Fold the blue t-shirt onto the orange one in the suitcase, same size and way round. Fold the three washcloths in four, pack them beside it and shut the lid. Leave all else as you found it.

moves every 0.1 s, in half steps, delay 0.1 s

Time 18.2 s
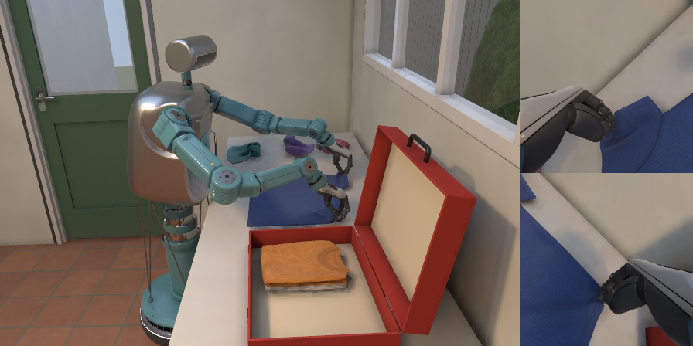C522 R557680586503600500600497499000t514553618i521549622m503558624e467633552 L578675673502600500400502501000t517454621i523443626m505449624e497632722

R487486500500500494500 L470464499500500497500
R487486500 L469464500
R487486500499500496500 L466464500500500497500
R487486500500500494500 L466464500500500497500
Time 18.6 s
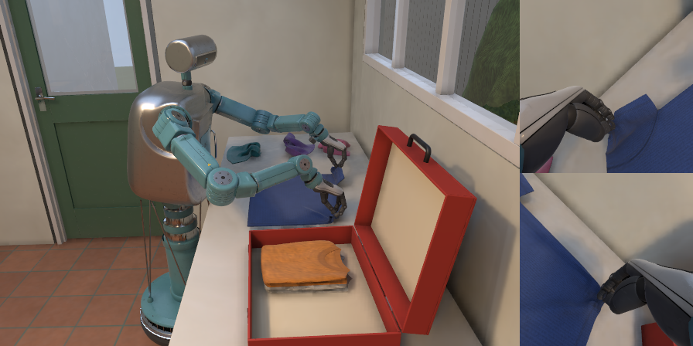C522 R555677586506600500600494499000t514553618i521549622m503558624e465633550 L573668673504600500400504501000t517454621i523443626m505449624e497633726

R487486500500500494500 L464464501500500497500
R486486499499500493500 L463464500500500497500
R484486500499500493500 L460468500500500497500
R484488500502500493500 L459470498500500497500
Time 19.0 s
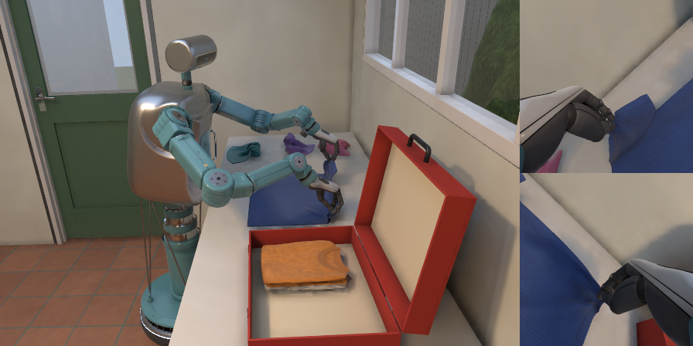C522 R552674586512599500599488499000t514553618i521549622m503558624e461633546 L564660673507600500400507501000t517454621i523443626m505449624e495634732

R484490500502500493500 L459474501500500497500
R484492500500500494500 L462478501500500497500
R490496501499500496500 L476486500
R497498500 L492494499
